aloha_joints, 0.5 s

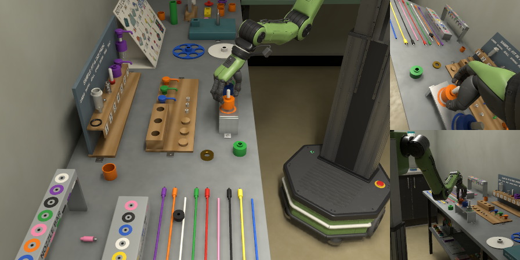R joints 23 9 87 -75 15, 604 -242 130, -2 2 -100, 96 -28 -3, 48, tips 15 15 125, 24 78 125, 6 78 126, -10 40 66. Torso joints 815. Base. Camera 1479 428 857, -57 -54 -62, -67 74 -3
[0.399, 0.158, 1.515, -1.313, 0.267, 0.50, 0.015, 0.015, 0.125, 0.024, 0.078, 0.125, 0.006, 0.078, 0.126, -0.010, 0.040, 0.066, 0.815, 0.000, 0.000, 0.000]

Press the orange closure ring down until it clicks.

[0.388, 0.161, 1.569, -1.332, 0.246, 0.50, 0.015, 0.015, 0.125, 0.024, 0.079, 0.125, 0.006, 0.078, 0.126, -0.010, 0.040, 0.066, 0.815, 0.000, 0.000, 0.000]
